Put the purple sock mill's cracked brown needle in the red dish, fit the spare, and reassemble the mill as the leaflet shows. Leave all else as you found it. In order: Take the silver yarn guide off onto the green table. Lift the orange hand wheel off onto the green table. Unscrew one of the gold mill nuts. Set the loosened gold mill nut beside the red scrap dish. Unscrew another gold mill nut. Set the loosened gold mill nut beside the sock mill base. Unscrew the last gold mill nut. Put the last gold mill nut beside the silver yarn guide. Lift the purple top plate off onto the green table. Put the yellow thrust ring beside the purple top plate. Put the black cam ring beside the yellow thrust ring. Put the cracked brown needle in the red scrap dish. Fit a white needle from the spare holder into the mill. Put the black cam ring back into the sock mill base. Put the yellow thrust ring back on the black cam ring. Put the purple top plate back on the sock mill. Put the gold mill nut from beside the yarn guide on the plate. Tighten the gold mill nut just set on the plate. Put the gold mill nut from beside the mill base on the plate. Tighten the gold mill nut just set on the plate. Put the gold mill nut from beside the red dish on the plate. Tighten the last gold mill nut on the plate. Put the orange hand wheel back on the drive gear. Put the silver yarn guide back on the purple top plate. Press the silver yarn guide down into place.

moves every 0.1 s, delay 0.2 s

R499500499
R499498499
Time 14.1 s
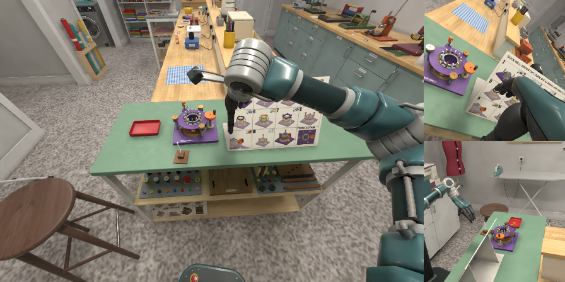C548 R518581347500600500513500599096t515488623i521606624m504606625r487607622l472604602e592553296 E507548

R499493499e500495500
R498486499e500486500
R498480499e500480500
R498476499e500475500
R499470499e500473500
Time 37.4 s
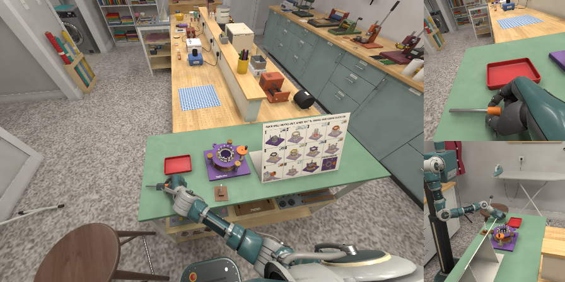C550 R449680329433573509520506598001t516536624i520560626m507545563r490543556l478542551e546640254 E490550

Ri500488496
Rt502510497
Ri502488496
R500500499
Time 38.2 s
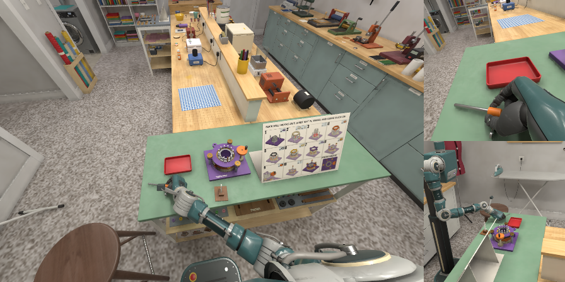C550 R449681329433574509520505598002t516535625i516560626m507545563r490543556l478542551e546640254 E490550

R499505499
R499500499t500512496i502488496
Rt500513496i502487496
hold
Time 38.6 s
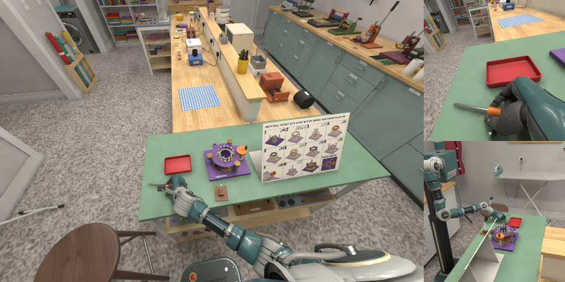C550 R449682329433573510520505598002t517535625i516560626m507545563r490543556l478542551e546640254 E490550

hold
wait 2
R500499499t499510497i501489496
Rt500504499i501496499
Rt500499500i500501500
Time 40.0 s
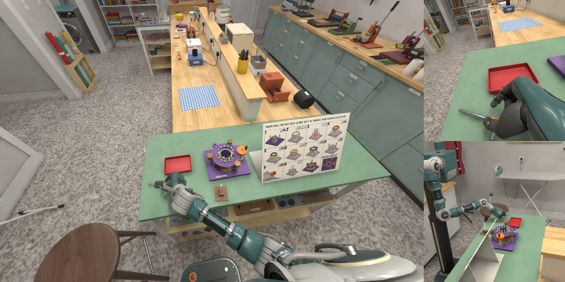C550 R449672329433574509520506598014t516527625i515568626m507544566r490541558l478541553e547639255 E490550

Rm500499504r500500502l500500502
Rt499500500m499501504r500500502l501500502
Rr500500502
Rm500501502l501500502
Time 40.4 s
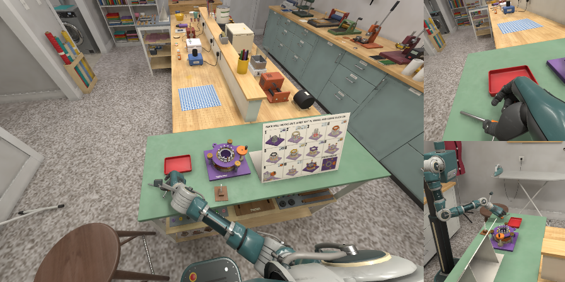C550 R449672329433574509520506598016t516524625i515569625m507542571r490541563l478540556e547639255 E490550

Rm500501501r500500502
R500501499
Rr500499501l500499501
hold
R499499499
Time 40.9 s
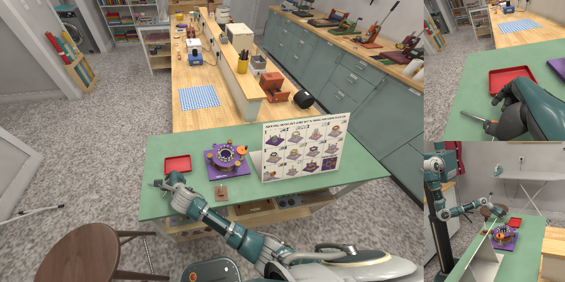C550 R449672329433574509520506598017t515524625i515570625m506543574r490541565l479540559e547639255 E490550

hold
Rt500499500i500501501m500500501
Rt500491501i501510502m499501512
Rt500478502i502522502m499512533
Rt500469499i505528499m499541546
Rt500473497i507525497m500554538
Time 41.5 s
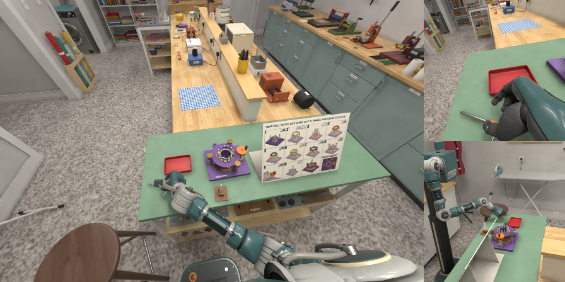C550 R449672329433574509520506598025t515520625i516576627m506543581r490540566l478539559e547639255 E490550

Rm501549517
Ri504507498m501528503
hold
hold
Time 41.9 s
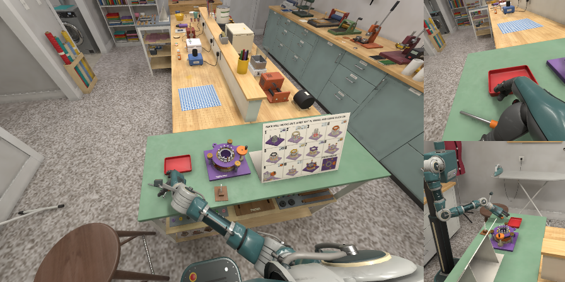C550 R449672329433574509520506598094t515490624i522604625m505595626r490540566l478539559e547639255 E490550

hold
R505489502500498497500t500504501i500491501m500495499
R514478506500496493500t500510501i500485501m500489499e514495520
R530469514500494489500t500513501i500487501m500488500e526490531
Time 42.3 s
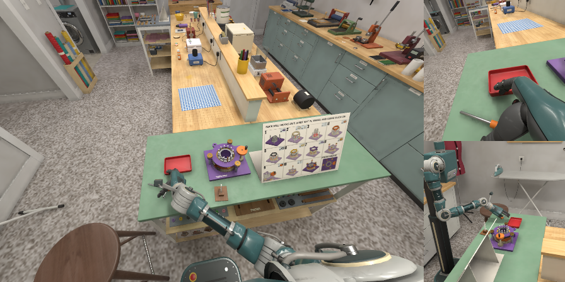C550 R449672329433574509520506598096t515488623i524606624m506606626r490540566l478539559e547639255 E490550

R544468519499493487500t500510500i500495500m500494500e535485536
R554468523499493486500t500504500i500498500m500494500e541481536
R557471525499492486500t500503500i500497500m500497500e543477534
R559474525500492486500t500512500i499493500m500492500r500500498l501501498e543473530
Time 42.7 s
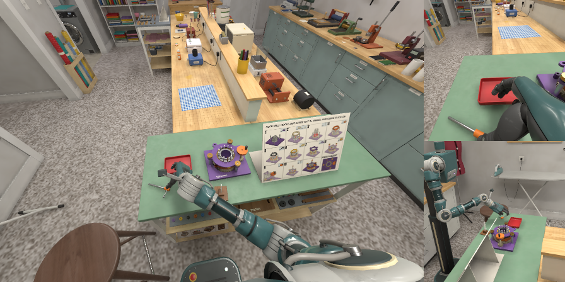C550 R460662334442582505514504599076t515501624i524591625m506594625r490540566l478539559e556636265 E490550

R559476526501492486500t500501500i499500500m500499500r500500501l501500500e543471526
R560479526501493486500i500502500r500500501e543469521
R561482526501493486500r500500501e541467517
R561483526501493487500e540466512
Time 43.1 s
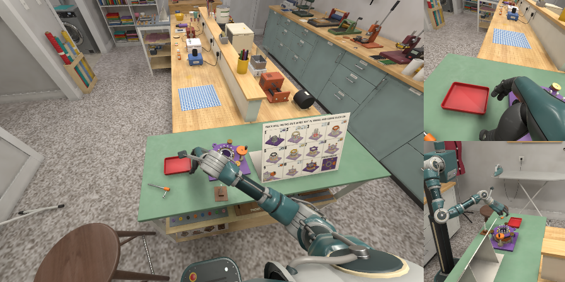C550 R484651344459591499504503600063t515509625i523587625m506588625r490540565l479539558e573626276 E490550

R561486526501493487500
R561488526502493487500
R561491526502493486500
R558496524503493486500
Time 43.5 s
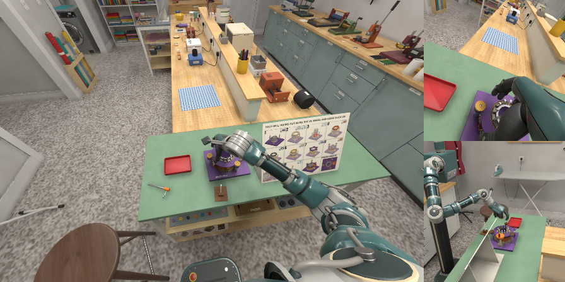C550 R510645355476597497494501600071t515504624i524590625m506590625r490540566l479539559e589613281 E490550

R553502522503493487500
R538509515503495491500
R522512509502497494500
R508510503
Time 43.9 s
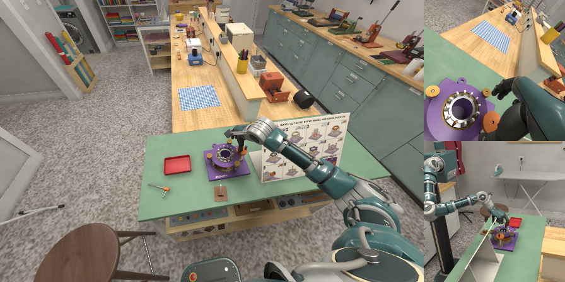C550 R535644365495600499484500599071t515503624i524590625m506590625r490540566l479539559e599602281 E490550

hold
R499500499
hold
hold
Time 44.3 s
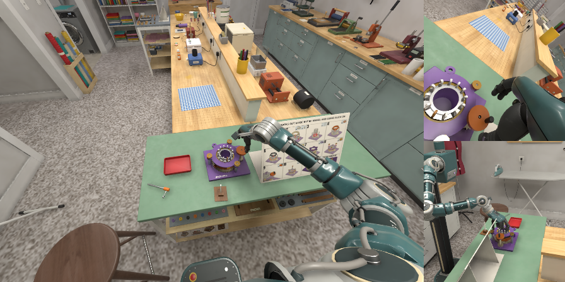C550 R541647367500600500482500598071t515503624i524590625m506590625r490540566l479539559e601601280 E490550

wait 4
R498508498
R498518498
R498524498
R499522499
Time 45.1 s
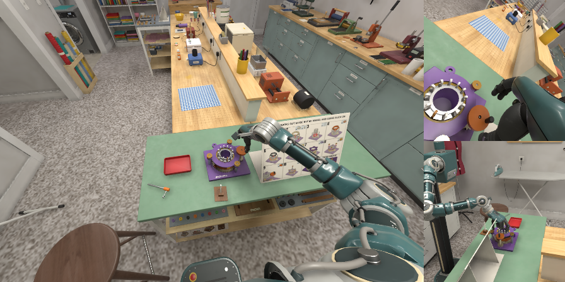C550 R541649367500600500482500598071t515503624i524590625m506590625r490540566l479539559e600603280 E490550

R499519498
R499517498
R499510498
hold
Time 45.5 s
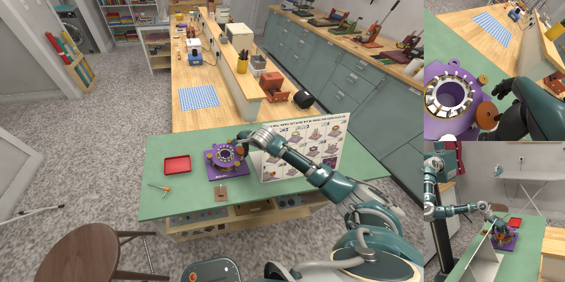C550 R541657367500600500482500598071t515503624i524590625m506590625r490540566l479539559e599605279 E490550

hold
Rt500503500i500497500m500497500
Rt500505500i500495500m500495500
Ri500495500
Rt500504500i500495500m500495500
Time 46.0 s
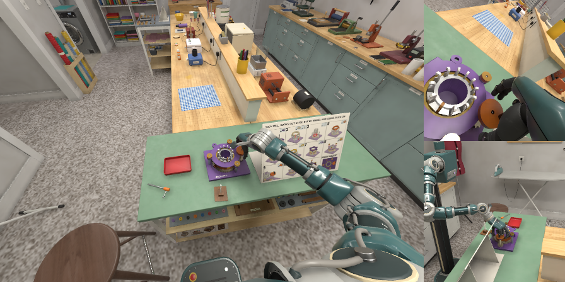C550 R541660367500600500482500598069t515505624i524589625m506589625r490540566l479539559e598606278 E490550

Rt500504500i500495500m500495500
Rt500504500i500495500m500495500
Rt500504500i500495500m500495500
Rt500504500i500495500m500495500
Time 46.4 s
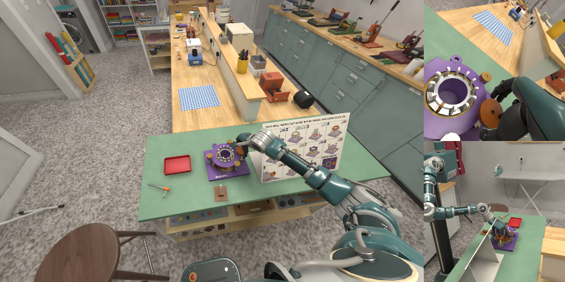C550 R541660367500600500482500598057t515510624i524582625m506582625r490540566l479539559e598606278 E490550

Rt500504500i500495500m500495500
Rt500504500i500495500m500495500
Rt500499500i501500500m500495500
Rt501513499i499495499m500495499r500500499l500500499
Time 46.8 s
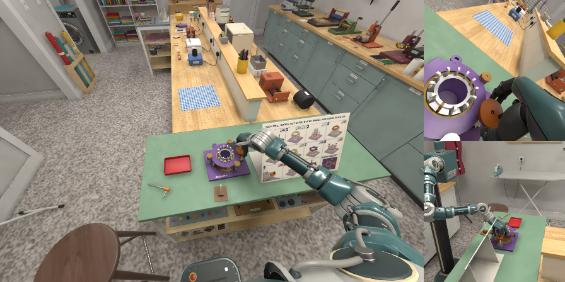C550 R541660367500600500482500598048t515513625i524576626m506577625r490540566l479539559e598606278 E490550

Rt502527495i499488498m500490497r500500497l500500498
Rt503538490i498483496m500485495l501500497
R499499499t503535490i498483496r500500497
R499493499t503536489i498480495m500481494r500500497l501501497
R499487499r500500497
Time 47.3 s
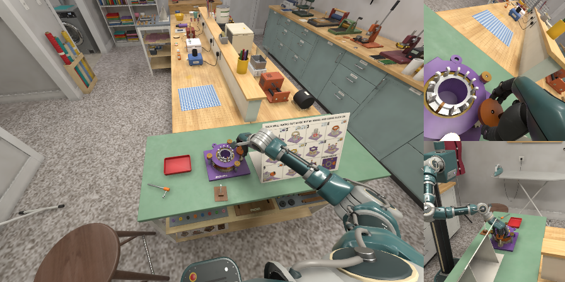C550 R541660367500600500482500598044t515516624i524575625m506576625r490540563l479539557e598606278 E490550

R499482499r500500497l500500498
R499481499i497481496r500501497l500500498e505491504
R499482499500501500500t502532491i497482496m500483494l500500498e505491505
R499483499t501525494i498486497m500486496r500501497l500501498e504493504
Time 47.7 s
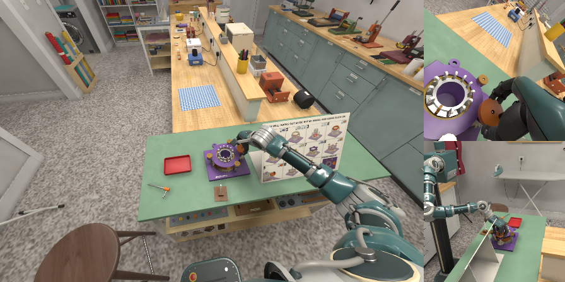C550 R541654367500600500482500598044t515516624i525575625m506576625r490540560l479539554e600604279 E490550

R499485499
R499487499t502528494r500501498l500501499
R499489498t502527494l500501499
R499488498t503530493i498485497m499485495r500501499
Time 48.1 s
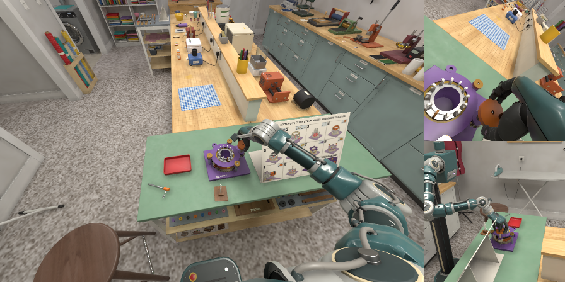C550 R541648367500600500483500598044t515516624i525575625m506575625r490541557l479540552e601602280 E490550

R499485499t503533491i497483496m499483494r499502499l500501499
R499489498t504537489i497481496m499481494
R499494499m500482494
hold
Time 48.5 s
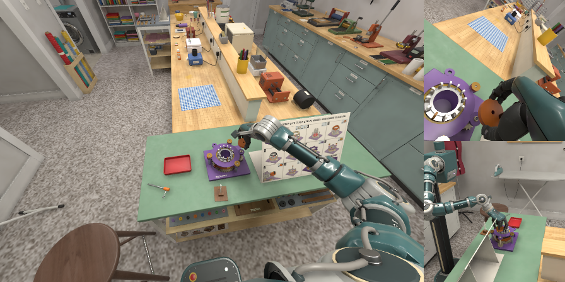C550 R541644367500600501483499598044t515516624i524574625m506575625r490543556l478542551e601600281 E490550

hold
Rt503529493i498485497m500486496
Rt503526494i498487497m500487496
R500495496
R500488493
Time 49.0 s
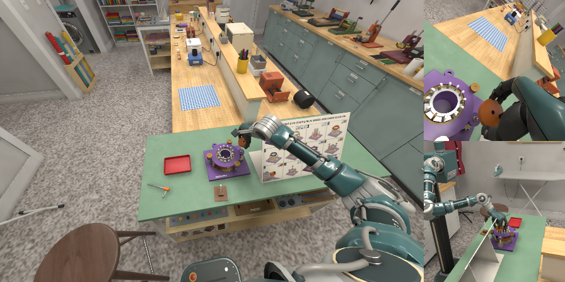C550 R541643367500600500483500598044t515516624i524574625m506575625r490543556l478542550e601600281 E490550

R501488484
R502495472t502528493i498486497m500486496
R504509459499502500500t503532492i498484496m500484495
R505522451500505500500t503535490i498482496m500483494
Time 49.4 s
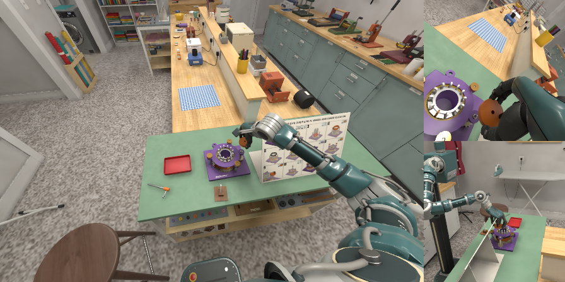C550 R541640361500600500483500598044t515516624i524575625m506575625r490543556l478542550e605597278 E490550

R505533448500514500500t503537489i498481495m500482494
R505539449500527501500
R504542454499537502500
R504544460500542501500e478540476
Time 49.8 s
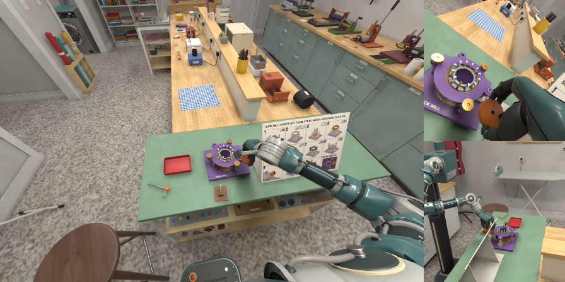C550 R543650345500600501496499600044t515516624i525574625m506575625r490543556l478542550e610597269 E490550

R503546469500541500500e471542479
R503547479500536500500e468538483
R501542488500526500500e474529487
R500533494t504533491i497484496m499484495
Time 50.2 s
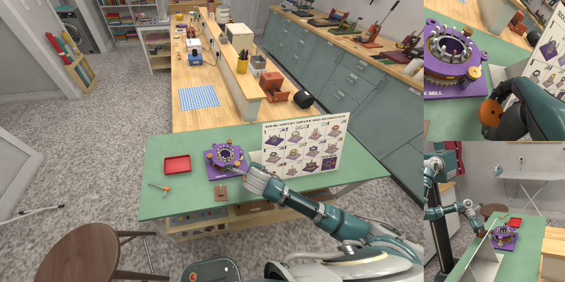C550 R545668330498600502549499587043t515516624i525574625m506575625r490543556l478542550e603612259 E490550

R499520498t504535490i497483496m499483494
R500509499500500500500t503528494i498487497m500486496
Rt503526494m500487496
hold
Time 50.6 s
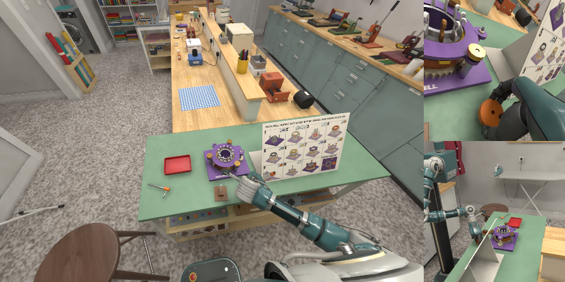C550 R546679328499600502563499578044t515516624i524574625m505575625r490543556l478542550e595620255 E490550

hold
R499500499t502528493i498486497m500486496
R499502499t503532492i498484497m500485496
R499504499t503535490i497482496m500483494
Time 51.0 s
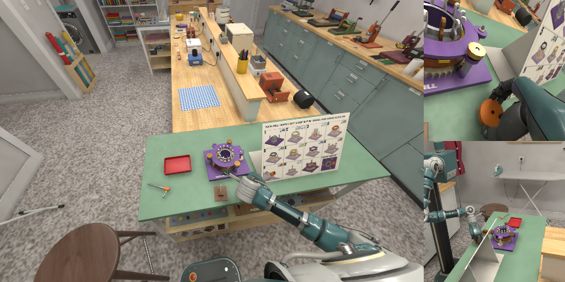C550 R546680328499600502563500578044t516516624i525574625m505575625r490543556l478542550e595620255 E490550

R499504499t503537489m500482494
R499504499i497481495
R499504499
R499504499
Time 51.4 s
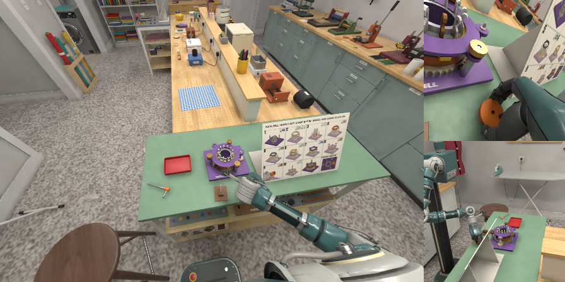C550 R546681328499600502563499578044t516516624i524575625m505575625r490543556l478542550e595621255 E490550

R499499499
hold
hold
hold
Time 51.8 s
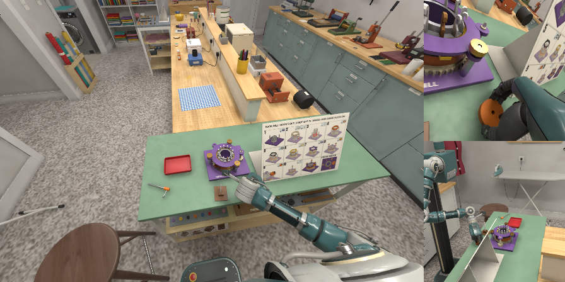C550 R546681328498600502563500578043t515516624i524574625m505575625r490543556l478542550e595621255 E490550

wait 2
Rt501519497i499491499m500491498
Rt500501500i500499500m500499500
R499498499t500499500i500501500m500501500
R499496499t500499500i500502500m500502500
R500489499t500499500i500502500m500502500
R500482499t500498500i500502500m500502500
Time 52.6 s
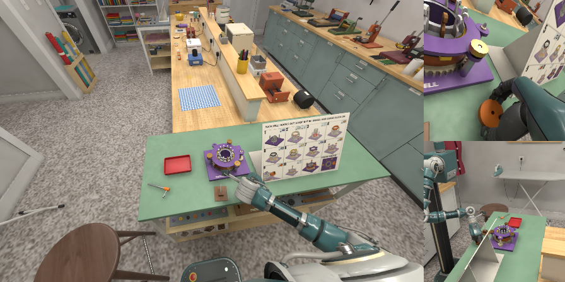C550 R546681328499600502563500578047t515513625i524576626m505576625r490543556l478542550e594621255 E490550

R500477499t500493500i500508500m500508500r500498504l500499503
R499477499t500490500i500513500m501513500r500499504
R499485499m501510500r500498507l501498506
Rt500496500r500500504l501499503
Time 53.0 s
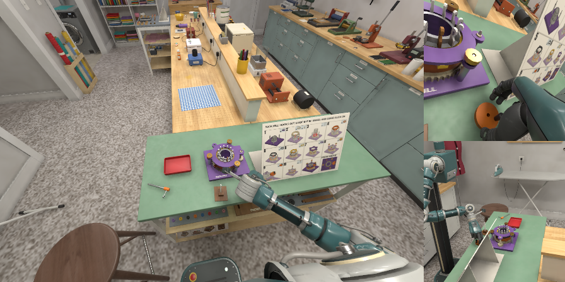C550 R546675328499600502563499578054t515511625i524579626m505580625r490543556l478542551e596620255 E490550

R499499499r500500504l501498503
Rr500500502l501499503
Rr500500502
R499494500t500505500i500495500m500494500r500499502l500500502
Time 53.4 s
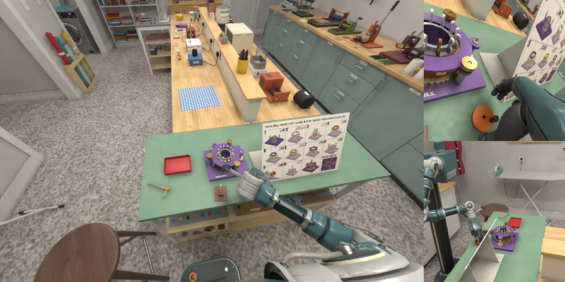C550 R546671328499600502563500578072t515503625i524590626m506590625r490541563l478539557e596619256 E490550

R499485503500501500500t500511500i500489500m500489500r500499502
R498473512500502499500t500511500i500489500m500488500
R497463523499503499500t500510500i500489500m500488500e493498526
R496459534499504499500t500510500i500495500m500495500e488498535
